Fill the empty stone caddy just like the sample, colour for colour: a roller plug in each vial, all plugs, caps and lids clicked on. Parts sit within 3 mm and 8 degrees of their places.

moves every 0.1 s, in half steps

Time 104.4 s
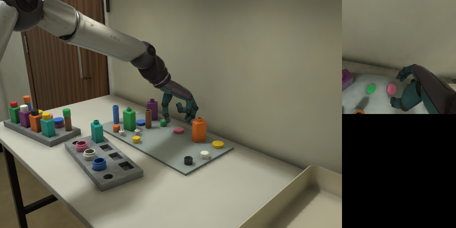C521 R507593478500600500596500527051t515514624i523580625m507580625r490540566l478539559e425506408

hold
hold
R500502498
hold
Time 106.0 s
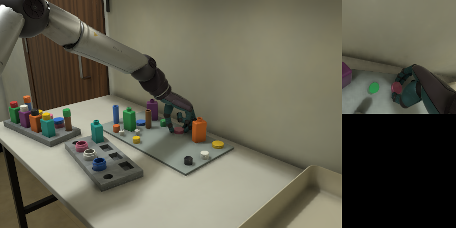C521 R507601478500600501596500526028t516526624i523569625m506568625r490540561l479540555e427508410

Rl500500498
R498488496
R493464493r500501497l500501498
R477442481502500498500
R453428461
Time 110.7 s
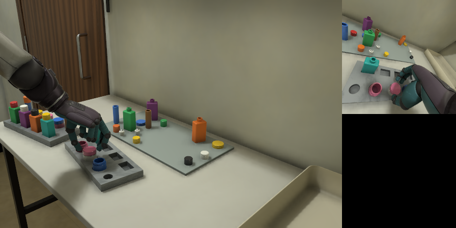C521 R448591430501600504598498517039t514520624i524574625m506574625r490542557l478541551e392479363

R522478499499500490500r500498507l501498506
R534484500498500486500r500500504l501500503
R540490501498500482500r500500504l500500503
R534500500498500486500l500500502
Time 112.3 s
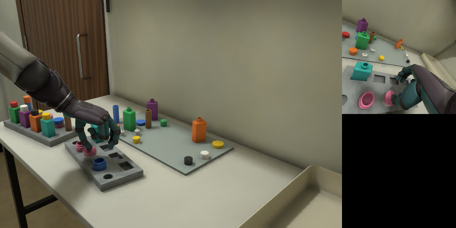C521 R454591431510599503598490518040t515521624i524576625m506576625r490540566l478539560e390480368

R506496499t501487501
R506486499t500486501i500503500
R504480500t500487501
R512474503t500492500
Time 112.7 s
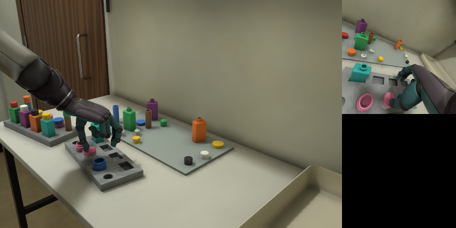C521 R455589431511599502598489517056t515508625i524579625m506579625r490540566l478539560e391480366

R531468510t500503499
R563470520500502500500t500507499
R594476531
R619484538500504502500
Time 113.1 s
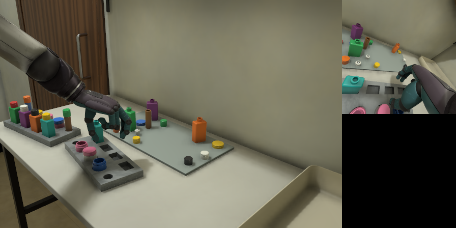C521 R463585434511599502598488517052t516512624i524580625m506579625r490540566l478539560e392480369

R634490542500504504500
R640494543500506504500
R642496541500506504500
R642498539500508504500
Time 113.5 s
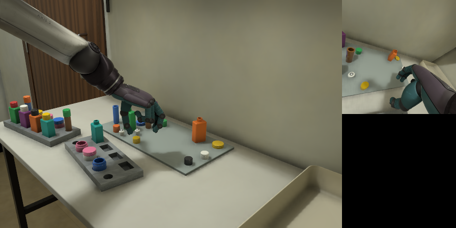C521 R485584441509600501599491514052t516513624i524580625m506579625r490540566l478539560e399485384

R642498537500508504500
R643500535501510506500
R643502533503510506500
R643506531501510506500
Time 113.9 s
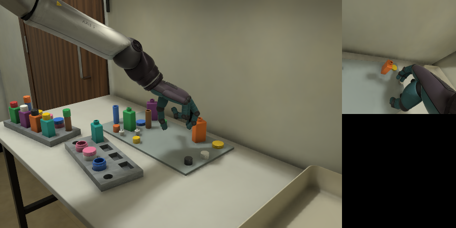C521 R508584447506600500599494509052t516513624i524580625m506579625r490540566l478539560e414492395

R643510531501512508500
R632526528501512508500
R614548522501512508500
R580564514
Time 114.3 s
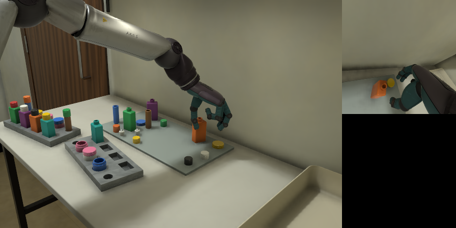C521 R530588452501600500600499502052t516513624i524580625m506579625r490540566l478539560e433504402

R545568507
R516554500502502500500
R502532498
hold
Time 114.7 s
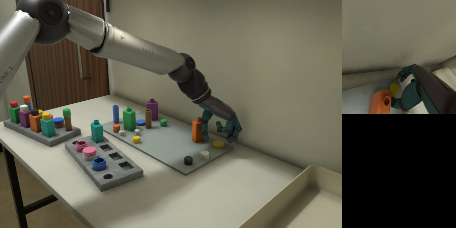C521 R535597453500600500600500500052t516513624i524580625m506579625r490540566l478539560e438511406

hold
hold
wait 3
R498498500
hold
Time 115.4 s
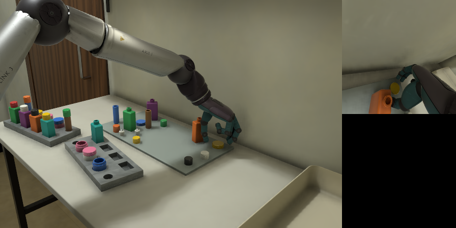C521 R535598454500600500600500500052t516513624i524580625m506579625r490540566l478539560e438512406

hold
hold
hold
R502516498t499512500i500488500m500488500
R502530498
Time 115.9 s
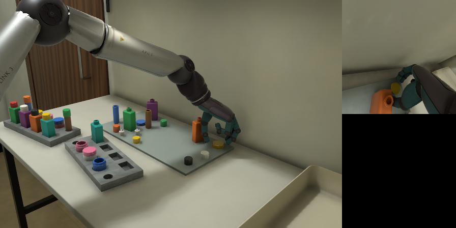C521 R535599454500600500600500500039t515519625i524573625m506573625r490540566l478539560e438512406

Rt500511500i500488500m500488500
R500510496t500503500i500495500
R500500496i500499500m500499500
Rt501509498i499498499m500497498r500500498l501501498
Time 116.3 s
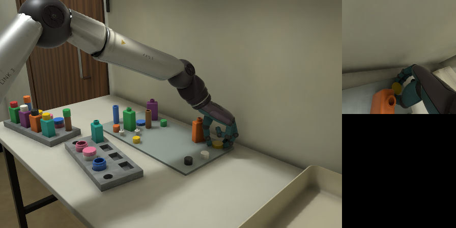C521 R535600454500600500600500500030t515523625i524568626m506568626r490540566l478539560e439513407

Rt501515496i499494498m500494497r500500497
Rt502517495i499493498m500493497l501500497
Rt501517496i499491498m500491497r500500497l501500497
Rr500500497
Rr500500497l500500498
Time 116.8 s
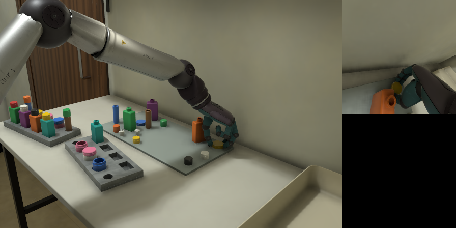C521 R535601454500600500600500500028t515525624i524567625m506567625r490540562l479539556e439513407

Rr500500497l500500498
R496488497
R492466497r500501497l500501498
R474444489
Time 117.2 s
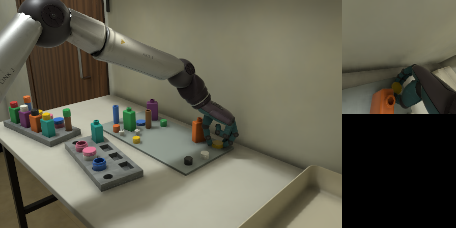C521 R535599453500600500600500500028t515524624i524567625m506567625r490540559l479540553e438512406

R445430479500502498500
R415436466500502496500r500501499l500501499
R392448457
R381466450500502496500
